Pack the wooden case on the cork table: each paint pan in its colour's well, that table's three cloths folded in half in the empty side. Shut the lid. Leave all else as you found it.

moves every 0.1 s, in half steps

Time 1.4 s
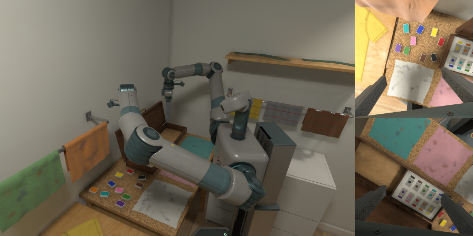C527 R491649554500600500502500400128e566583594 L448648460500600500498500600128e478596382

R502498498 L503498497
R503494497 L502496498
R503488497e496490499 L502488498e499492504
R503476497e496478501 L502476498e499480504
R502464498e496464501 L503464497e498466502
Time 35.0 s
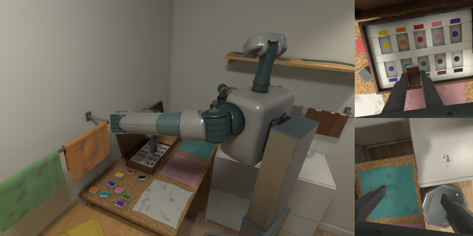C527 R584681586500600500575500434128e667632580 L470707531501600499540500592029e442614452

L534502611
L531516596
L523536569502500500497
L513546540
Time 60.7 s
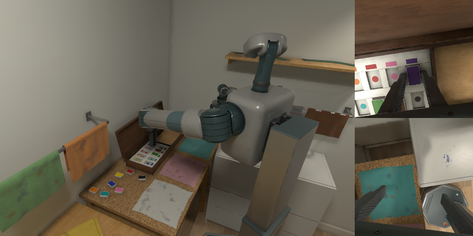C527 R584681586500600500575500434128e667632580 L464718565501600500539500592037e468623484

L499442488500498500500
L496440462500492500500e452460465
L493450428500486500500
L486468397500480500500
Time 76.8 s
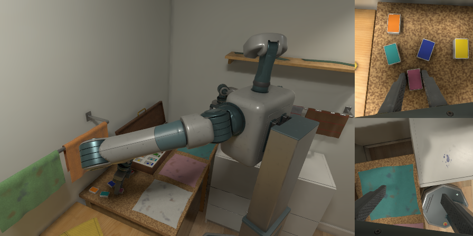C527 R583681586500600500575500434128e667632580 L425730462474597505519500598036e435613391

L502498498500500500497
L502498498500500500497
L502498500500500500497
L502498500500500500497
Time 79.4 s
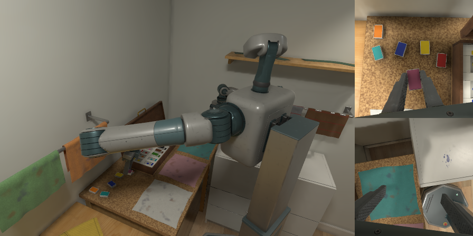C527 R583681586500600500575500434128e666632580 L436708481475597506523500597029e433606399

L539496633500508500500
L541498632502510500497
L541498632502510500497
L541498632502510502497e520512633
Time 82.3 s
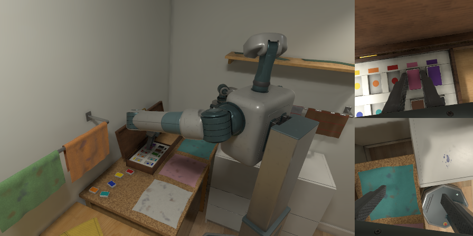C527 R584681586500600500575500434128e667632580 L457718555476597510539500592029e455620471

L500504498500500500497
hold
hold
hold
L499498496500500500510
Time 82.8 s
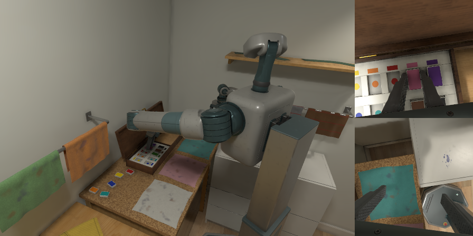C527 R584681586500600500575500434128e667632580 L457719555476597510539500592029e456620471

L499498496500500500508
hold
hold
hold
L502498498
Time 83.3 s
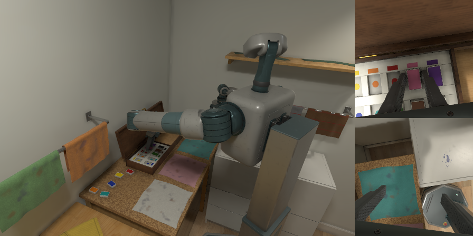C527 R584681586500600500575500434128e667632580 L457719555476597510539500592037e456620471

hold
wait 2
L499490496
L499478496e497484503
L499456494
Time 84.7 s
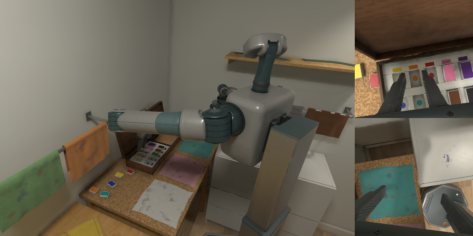C527 R583681586500600500575500434128e667632580 L445707531476596511542500591037e441610450

L443498377500504498500
L446498381500504500500
L447498387
L451506398500504500500
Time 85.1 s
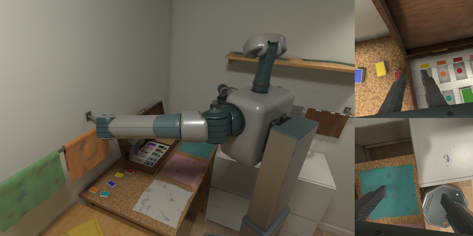C527 R584681586500600500575500434128e667632580 L436707513476596512544500590037e435608431

L459516413
L472532436e496510454
L484546463e501514485
L494550483e505522505
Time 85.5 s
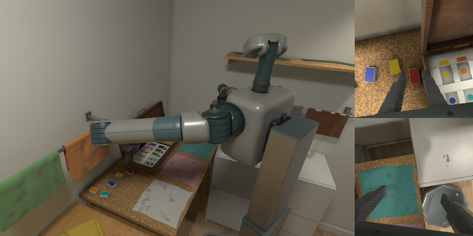C527 R583681586500600500575500434128e667632580 L432713503477597512545500589037e433609420

L499546494
L499534496
L501524496
hold
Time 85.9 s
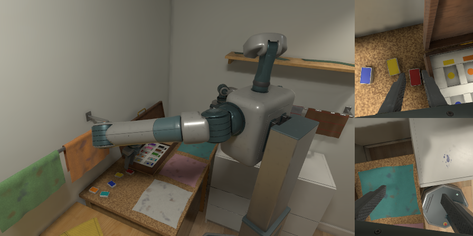C527 R583681586500600500575500434128e667632580 L432718503477597512545500589037e434612421

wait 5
L502498500
hold
hold
L502504500
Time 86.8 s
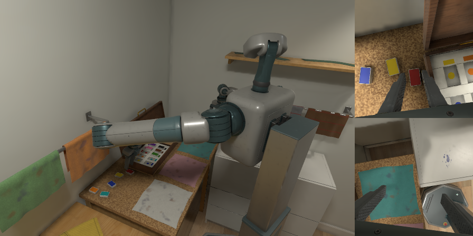C527 R583681586500600500575500434128e667632580 L432719503477597512545500589037e434613421

L502512500
L502524498
L502534498
L502542498
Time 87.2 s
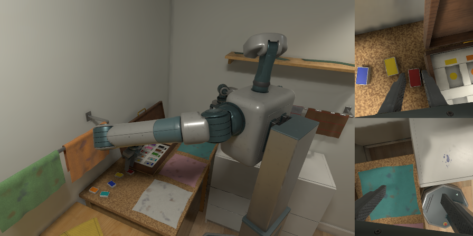C527 R583681586500600500575500434128e667632580 L432723503477597512545500589037e435615422

L500544500
L502538500
L502526498
L502514498
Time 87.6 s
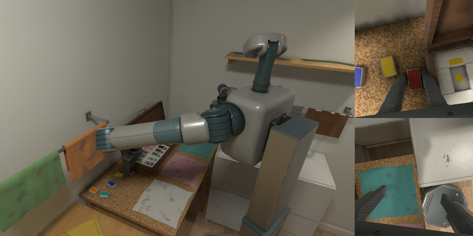C527 R583681586500600500575500434128e667632580 L432729503477597512545500589037e436619423

hold
hold
L500498500500500500497
hold
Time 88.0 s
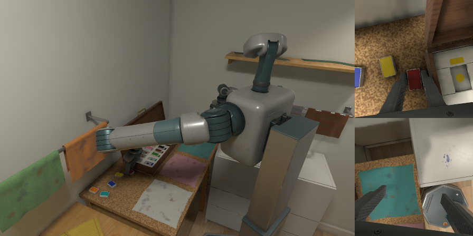C527 R583681586500600500575500434128e667632580 L432729503477597512545500589034e436619423

L502498500500500500497
L502498498
L502498498500500500497
hold
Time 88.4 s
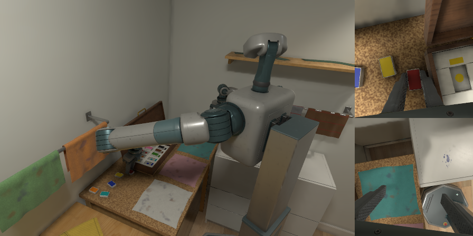C527 R583681586500600500575500434128e667632580 L432729503477597512545500589029e436619423

L500498498500500500497
hold
L500498498500500500497
L502498498500500500497
L502498498500500500497
L502498498500500500497
L502498498500500500497
L502498498500500500497
L502498498500500500497
L502494500500500500497
L500486500500500500497e497490507
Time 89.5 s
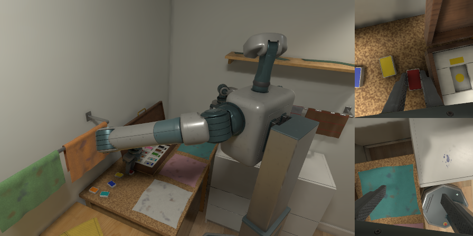C527 R583681586500600500575500434128e667632580 L432729503477597512545500589029e436619423

L500470500500500502497e495478503
L500450498500500502497
L502426498500500500497
L502404498500500500497
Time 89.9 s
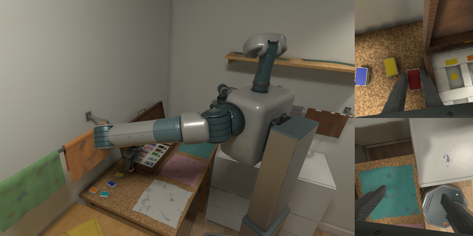C527 R583681586500600500575500434128e667632580 L432721503477596512545500589029e435615422

L511398514500500500497
L523410540500498500497e496458529
L537434570500496500497e505472569
L549462594500496500497
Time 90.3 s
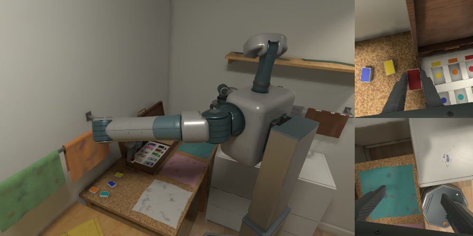C527 R583681585500600500575500434128e667632580 L435708510476596512544500590029e434608424

L556484609498496500497
L559494612500496500497
L559498612500496500497
L558498610500496500497e546516617
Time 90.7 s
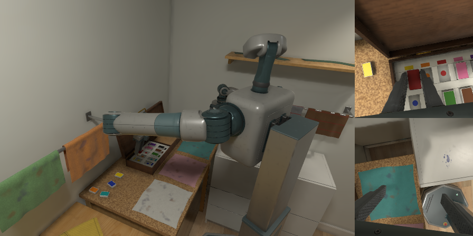C527 R583681586500600500575500434128e667632580 L445707530476597511542500591029e439610446

L555502603500496500497e549516612
L548510590500496500497e548516598
L537522570502496500497e541520575
L524534546e534530554
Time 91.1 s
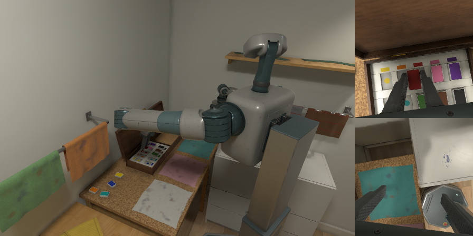C527 R584681586500600500575500434128e667632580 L451709542476597510540501592029e445612458

L513538522e523528530
L506532507
L502520500
L502510498
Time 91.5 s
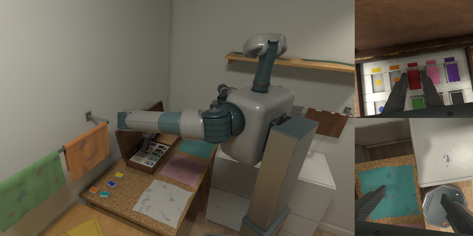C527 R584681586500600500575500434128e667632580 L452714544476597510540500592029e448615461

hold
L500500498
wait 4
L499498496
hold
hold
L499502496
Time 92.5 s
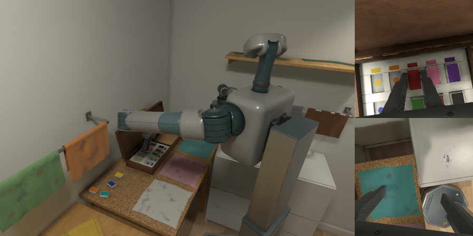C527 R584681586500600500575500434128e667632580 L452715544476597510540500592029e448616461

L499508496
L499512496
L499514496
L499512496
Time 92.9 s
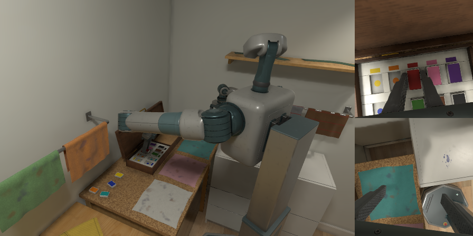C527 R584681586500600500575500434128e667632580 L452717544476597510540500592029e448617461

L499510496
L500508498
hold
L502502498
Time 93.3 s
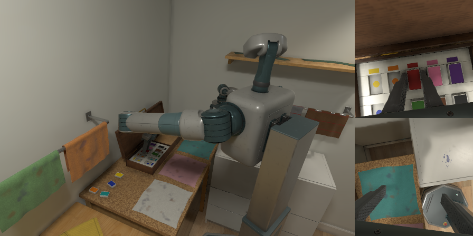C527 R584681586500600500575500434128e667632580 L452718544476597510540500592029e448618461

hold
L499500496
hold
hold
L500498498500500500508
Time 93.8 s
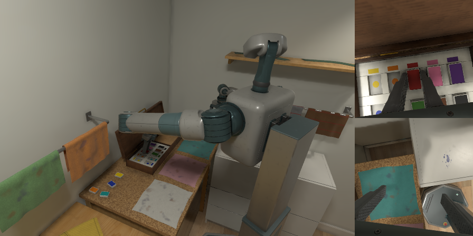C527 R584681586500600500575500434128e667632580 L452719544476597510540500592029e448618461

hold
hold
hold
L501498496
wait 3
L500488498
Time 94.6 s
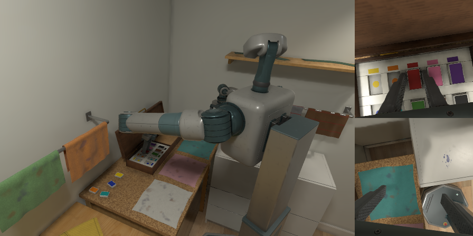C527 R584681586500600500575500434128e667632580 L452719544476597510540500592037e449618461

L500476498
L499454496
L495438487500500502500
L481440459501498504500e472462465
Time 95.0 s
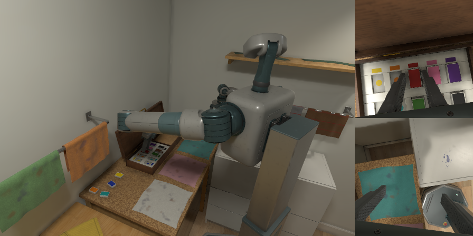C527 R584681586500600500575500434128e667632580 L452713543476597510540500592037e447616460

L464452426504498507503e459464435
L449472394504496511500e452470408
L444484381505496513500
L440494374505496513500
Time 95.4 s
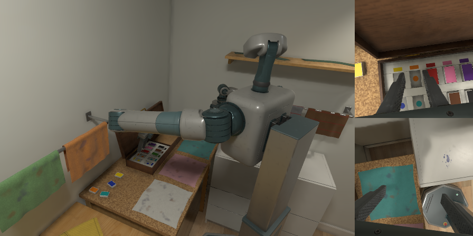C527 R584681586500600500575500434128e667632580 L445707530471595512538500592040e440610448

L440496374505498513500
L440496374505498513500e468492382
L440496374505498513503e474492381
L440496374505496515500e480492379
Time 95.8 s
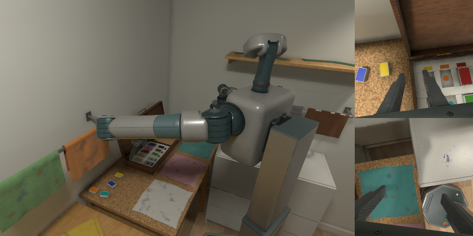C527 R584681586500600500575500434128e667632580 L436707511464592514537500593043e434609428

L439500378505496513500e486492386
L435518399504496511500e494504403
L433540426504498509500e499512439
L437560462e504528472
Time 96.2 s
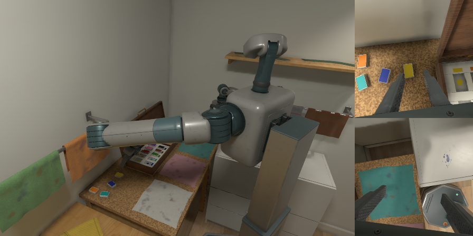C527 R584681585500600500575500434128e667632580 L426709494457589516535500594043e433609411

L443572490e506532509
L456572505
L469570509
L483560506
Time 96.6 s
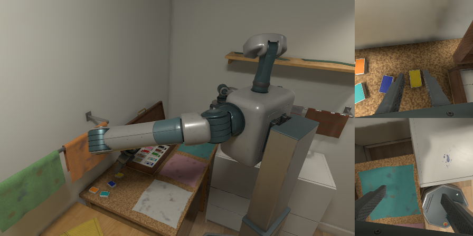C527 R583681586500600500575500434128e666632580 L417721493456588516535500594043e434614413

L492550502
L498536498
L500524498
hold
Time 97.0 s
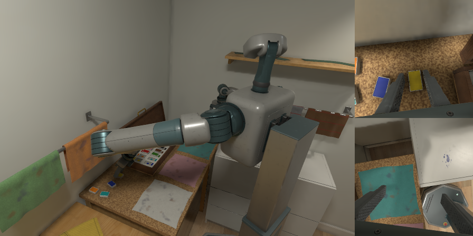C527 R583681586500600500575500434128e667632580 L416728494456588516535500594043e435618414

hold
hold
L502498498500500500497
hold
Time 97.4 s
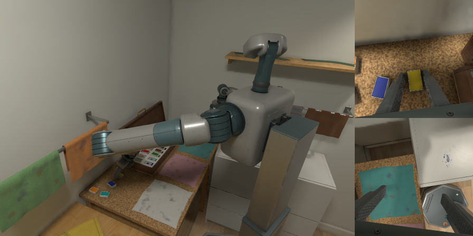C527 R583681586500600500575500434128e667632580 L416729494456588517535500594040e435619415

L502498498500500500497
L502498498500500500497
L502498500500500500497
L502498500500500500497
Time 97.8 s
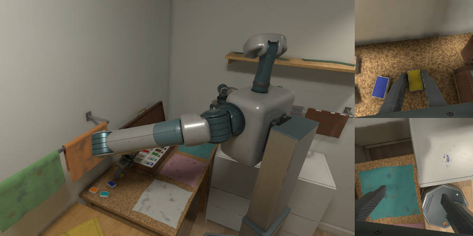C527 R583681586500600500575500434128e667632580 L416729494456588516535500594034e435619415

L500498500500500500497
L500498498500500500497
L500498498500500500497
L502498498500500500497
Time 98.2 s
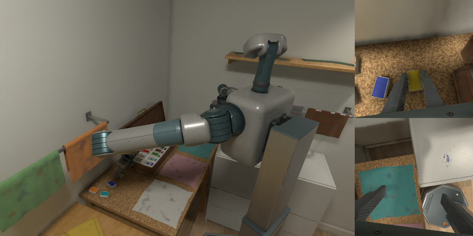C527 R583681586500600500575500434128e667632580 L416729494456588516535500594029e435619415

L502498498500500500497
hold
L502498498500500502497
L502498498500500502497
L502498498500500500497
L502498498500500500497
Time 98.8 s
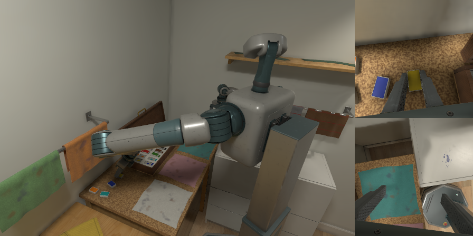C527 R583681586500600500575500434128e667632580 L416729494456588516535500594029e435619415

L500498498500500500497
L500498500500500500497
L500498500500500500497
L502494500500500500497
L502486498500500500497
L505468497500500500497
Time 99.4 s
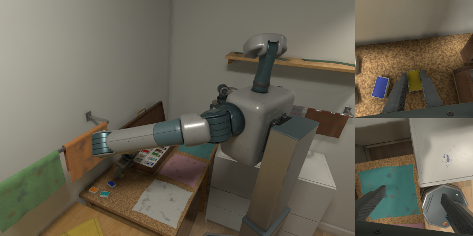C527 R583681586500600500575500434128e667632580 L416728494456588516535501594029e435619415

L509448494500500500497e492468491
L521428491502500500497
L538410486500500500497
L554406493500500500497
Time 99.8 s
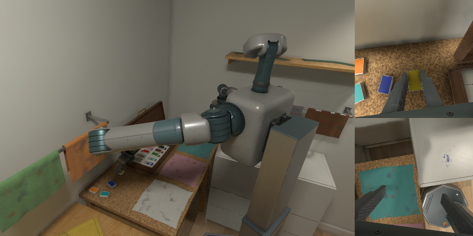C527 R583681586500600500575500434128e667632580 L419719493456588517535500594029e434613411

L566414514500500500497e494466511
L571436546500502500497e498480549
L571460581500504500497e504494587
L567482602e511510608
